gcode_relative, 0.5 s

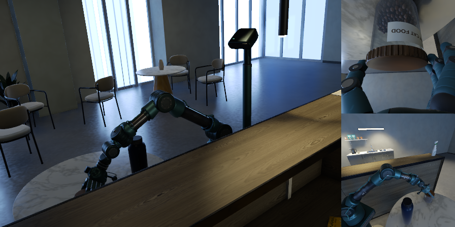R 539 -641 876, 39 -48 -79, 78 63 0, 112, tips 0 -67 144, 35 80 144, 12 62 147, -12 63 147, -35 87 141. Camera 1666 29 1671, -93 -18 -32, -16 98 -8

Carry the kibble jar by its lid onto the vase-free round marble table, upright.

G91 G1 X-21.4 Y25.9 Z70.7 A0.0 B0.0 C0.0 S126.1
M100 (thumb) 0.0 -4.8 0.1
M100 (index) 0.0 15.2 -9.8
M100 (middle) 0.0 7.3 0.1
M100 (ring) 0.0 6.3 0.1
M100 (little) 0.0 8.9 -6.5
